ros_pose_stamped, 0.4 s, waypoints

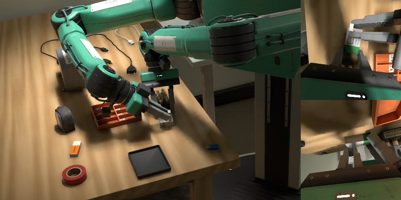R 395 -166 42, -47 61 -64, -79 -61 0, 14. L 349 -199 19, 32 25 -91, 62 -78 0, 39. Camera 1385 537 816, -69 -52 -51, -55 83 -11
right_pose: {position: {x: 0.3951, y: -0.1656, z: 0.0419}, orientation: {x: -0.811, y: 0.399, z: 0.383, w: 0.189}}
right_gripper: {position: 0.0137}
left_pose: {position: {x: 0.3490, y: -0.1990, z: 0.0193}, orientation: {x: -0.923, y: -0.324, z: -0.197, w: 0.068}}
left_gripper: {position: 0.0389}

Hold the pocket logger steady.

right_pose: {position: {x: 0.3954, y: -0.1658, z: 0.0345}, orientation: {x: -0.812, y: 0.399, z: 0.382, w: 0.188}}
right_gripper: {position: 0.0001}
left_pose: {position: {x: 0.3490, y: -0.1990, z: 0.0194}, orientation: {x: -0.923, y: -0.323, z: -0.196, w: 0.069}}
left_gripper: {position: 0.0292}
